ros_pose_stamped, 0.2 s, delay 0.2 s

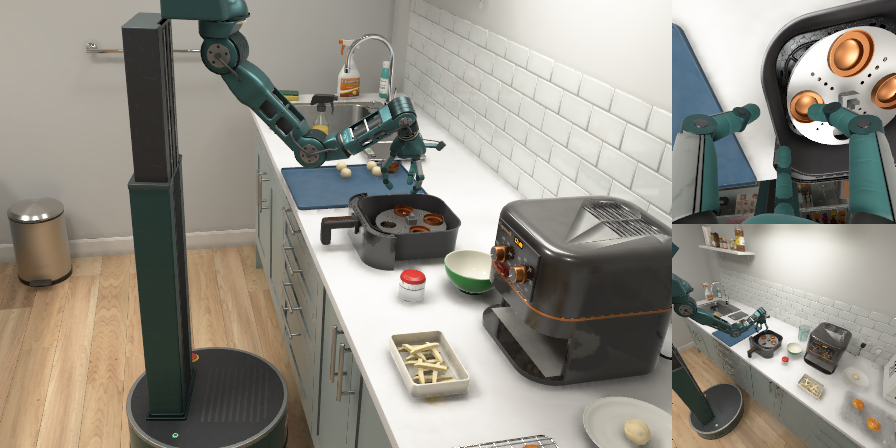R 580 -46 131, 1 1 -100, -51 -86 -1, 63, tips 0 -40 152, 34 20 152, -34 20 152. Base. Camera 255 -1823 878, 7 90 -44, 100 -5 5
pose: {position: {x: 0.5801, y: -0.0459, z: 0.1314}, orientation: {x: -0.964, y: 0.266, z: -0.002, w: 0.004}}
gripper: {position: 0.0625}
thumb: {thumb_x: 0.0000, thumb_y: -0.0396, thumb_z: 0.1525}
index: {index_x: 0.0341, index_y: 0.0197, index_z: 0.1520}
middle: {middle_x: -0.0344, middle_y: 0.0199, middle_z: 0.1520}
base: {forward: 0.0000, left: 0.0000, turn_left: 0.000}

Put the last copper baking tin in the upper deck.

pose: {position: {x: 0.5855, y: 0.0576, z: 0.1356}, orientation: {x: -0.955, y: 0.296, z: -0.007, w: 0.010}}
gripper: {position: 0.0624}
thumb: {thumb_x: 0.0000, thumb_y: -0.0395, thumb_z: 0.1524}
index: {index_x: 0.0341, index_y: 0.0204, index_z: 0.1522}
middle: {middle_x: -0.0342, middle_y: 0.0193, middle_z: 0.1520}
